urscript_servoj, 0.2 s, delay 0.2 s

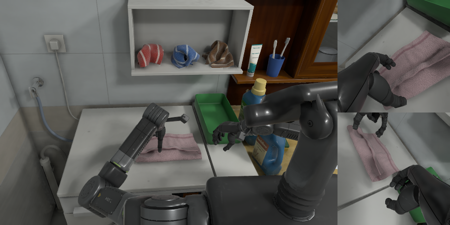R joints 80 38 -84 107 58 -52 36, 500 -30 89, 7 12 -99, 75 65 13, 29, tips 15 25 124, 21 68 125, 4 69 125, -13 69 122, -27 71 109. L joints 48 36 -34 106 36 -93 37, 531 220 86, -4 -1 -100, -100 -1 4, 80, tips 15 1 124, 24 -94 126, 6 -94 125, -10 -41 66, -21 -39 59. Torso joints 292. Base. Camera -252 249 786, 81 -7 -58, -6 -100 3
servoj([1.3901, 0.6550, -1.4601, 1.8661, 1.0059, -0.9059, 0.6299]) # right
rq_move(179) # right
set_thumb([0.015, 0.025, 0.124]) # right
set_index([0.021, 0.068, 0.125]) # right
set_middle([0.004, 0.069, 0.125]) # right
set_ring([-0.013, 0.069, 0.122]) # right
set_little([-0.027, 0.071, 0.109]) # right
servoj([0.8323, 0.6251, -0.5863, 1.8423, 0.6274, -1.6256, 0.6450]) # left
rq_move(42) # left
set_thumb([0.015, 0.001, 0.124]) # left
set_index([0.024, -0.094, 0.126]) # left
set_middle([0.006, -0.094, 0.125]) # left
set_ring([-0.010, -0.041, 0.066]) # left
set_little([-0.021, -0.039, 0.059]) # left
set_torso([0.292])
set_base([0.000, 0.000, 0.0000])

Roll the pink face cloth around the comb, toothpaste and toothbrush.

servoj([1.3422, 0.8338, -1.4540, 1.9879, 1.0187, -0.7297, 0.4686]) # right
rq_move(178) # right
set_little([-0.028, 0.071, 0.109]) # right
servoj([0.8061, 0.6210, -0.6276, 1.9462, 0.5236, -1.6248, 0.7534]) # left
rq_move(43) # left
set_ring([-0.010, -0.041, 0.065]) # left
set_base([0.000, 0.000, 0.0001])
